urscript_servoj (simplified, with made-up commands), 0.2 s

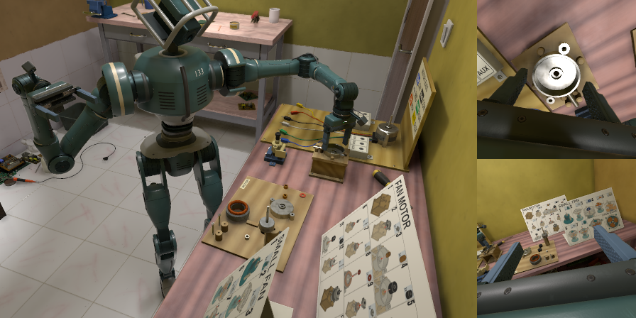R joints 1 42 76 139 -69 86 -2, 282 -352 380, 85 53 -7, 53 -85 -2, 110. L joints 95 83 -91 96 -89 92 13, 409 484 128, 1 -1 -100, 0 -100 1, 86. Torso joints 477. Base. Camera 1212 -329 804, -73 37 -57, 44 90 3
right: servoj([0.0224, 0.7323, 1.3196, 2.4230, -1.2009, 1.5043, -0.0323])
right: rq_move(0)
left: servoj([1.6507, 1.4417, -1.5961, 1.6689, -1.5500, 1.6078, 0.2249])
left: rq_move(55)
set_torso([0.477])
set_base([0.000, 0.000, 0.0000])

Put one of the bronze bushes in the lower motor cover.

right: servoj([0.0223, 0.7318, 1.3200, 2.4222, -1.2005, 1.5049, -0.0331])
left: servoj([1.6705, 1.4542, -1.5668, 1.7450, -1.5545, 1.6061, 0.3319])
left: rq_move(148)
